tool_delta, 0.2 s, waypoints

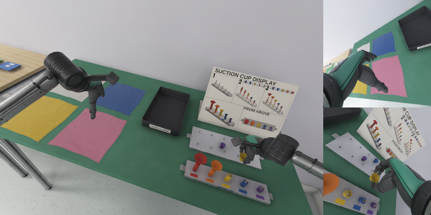R 387 508 325, 12 99 -3, 28 0 96, 31, tips 15 23 125, 24 69 125, 6 69 125, -10 40 64, -22 40 58. L -188 391 424, 0 100 0, 5 0 -100, 96, tips 15 12 123, 21 -106 124, 4 -106 125, -13 -107 122, -28 -104 102. Base. Camera 619, 8 67 74, 99 -11 0

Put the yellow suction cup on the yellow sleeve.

R522472496500499500497t500502500i500500500m500500500r500500500l500500500 L500500500 B500500500
